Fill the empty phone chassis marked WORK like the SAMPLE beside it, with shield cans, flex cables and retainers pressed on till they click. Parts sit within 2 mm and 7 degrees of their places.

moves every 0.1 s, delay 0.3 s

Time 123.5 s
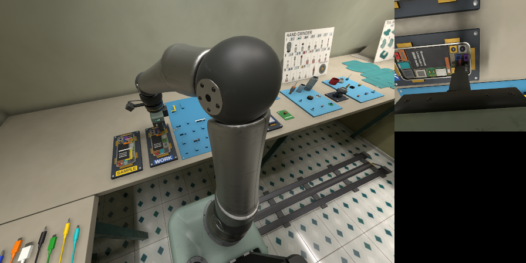C549 R461616354500600500467500594000e515521290

R500516499
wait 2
R500506499
R501496500
R507492502
R515491506500500500510
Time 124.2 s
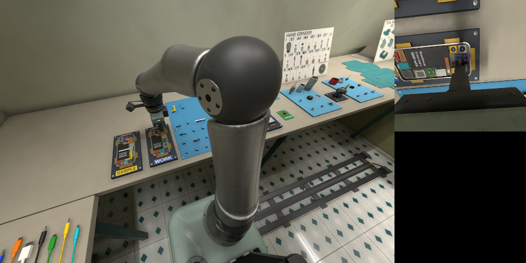C549 R461616354499600501467499594000e515521291

R529492512500500500509
R542493518500500500504
R549495520
R550498520500500500504
R551500520
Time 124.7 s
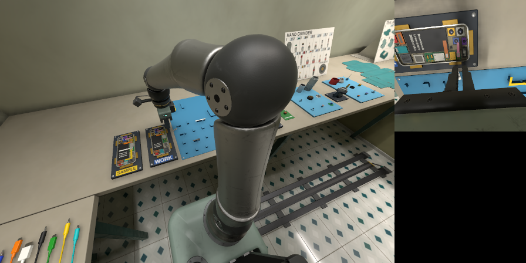C549 R468613356500600500467500594008e518520289

R551502520
R549505520
R546507519
R534508514500499499500
R521508508
